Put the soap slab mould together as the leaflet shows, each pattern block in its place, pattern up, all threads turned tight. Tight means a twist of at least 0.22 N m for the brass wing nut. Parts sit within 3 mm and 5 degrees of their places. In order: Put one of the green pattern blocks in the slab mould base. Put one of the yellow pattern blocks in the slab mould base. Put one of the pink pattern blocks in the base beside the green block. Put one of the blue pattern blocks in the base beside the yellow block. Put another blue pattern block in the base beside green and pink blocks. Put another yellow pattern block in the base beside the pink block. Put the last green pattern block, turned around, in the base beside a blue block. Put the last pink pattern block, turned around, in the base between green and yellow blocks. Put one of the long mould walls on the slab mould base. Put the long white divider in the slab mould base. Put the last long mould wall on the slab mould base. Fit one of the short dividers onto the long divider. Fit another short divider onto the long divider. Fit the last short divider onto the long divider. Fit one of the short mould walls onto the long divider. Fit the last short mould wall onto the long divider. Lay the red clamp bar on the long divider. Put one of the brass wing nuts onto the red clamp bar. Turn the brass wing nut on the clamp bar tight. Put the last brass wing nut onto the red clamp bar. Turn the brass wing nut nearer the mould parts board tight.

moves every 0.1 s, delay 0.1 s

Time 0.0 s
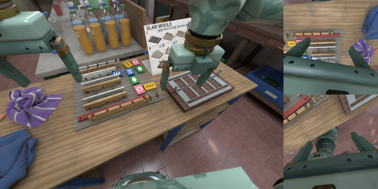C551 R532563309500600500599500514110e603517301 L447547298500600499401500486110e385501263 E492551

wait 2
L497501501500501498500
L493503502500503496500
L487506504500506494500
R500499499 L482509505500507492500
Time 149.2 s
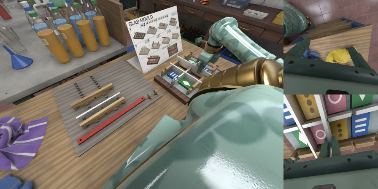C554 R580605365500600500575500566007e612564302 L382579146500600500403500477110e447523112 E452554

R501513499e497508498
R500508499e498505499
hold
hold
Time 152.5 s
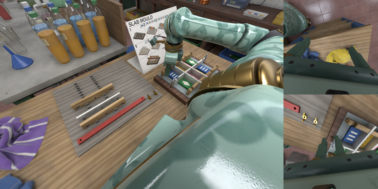C554 R525592349502600500515500599021e592540338 L382579146500600500403500477110e446523112 E452554

R438500477499478502500
R439500475499478502500
R439500474500478502500
R439500474500477502500
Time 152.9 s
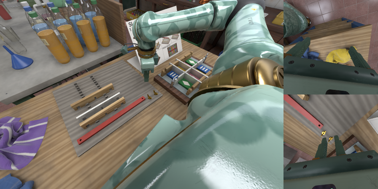C554 R499592339501600499483501599021e565526351 L382579146500600500403500477110e447523112 E452554

R438501476499477501500
R439504478499478501500
R444511480499480502500
R451517483500482502500e446506496
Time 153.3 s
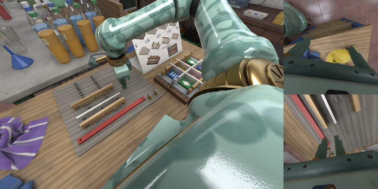C554 R474594329502600499452502588021e535523354 L382579146500600500403500477110e447523112 E452554

R465520488500487502500
R478520493500492501500
R488515498500496501500
R495510500
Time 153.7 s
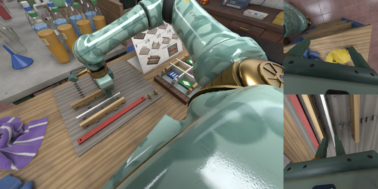C554 R460602324502600499438502578021e523527352 L382579146500600500403500477110e447523112 E452554

R498506500
R500504500
hold
hold
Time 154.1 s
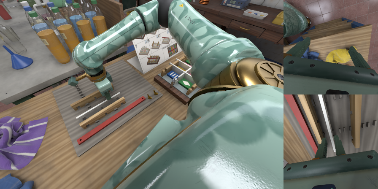C554 R460604324501600499438502578021e522528352 L382579146500600500403500477110e447523112 E452554

hold
R501510501501499501500
R501521502502498501500
R501524502501499501500
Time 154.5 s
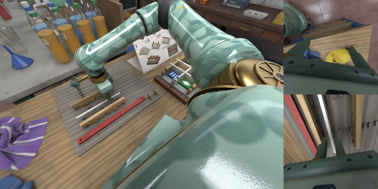C554 R460609324500600500436500577021e522531352 L382579146500600500403500477110e447523112 E452554

R500521500
R501512500
R501504500
hold
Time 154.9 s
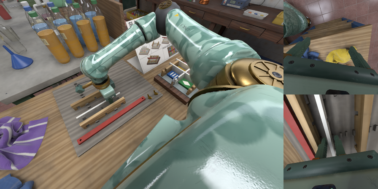C554 R460615324500600500436500577021e522535353 L382579146500600500403500477110e447523112 E452554

R500499499500500500478
R500499500
hold
hold
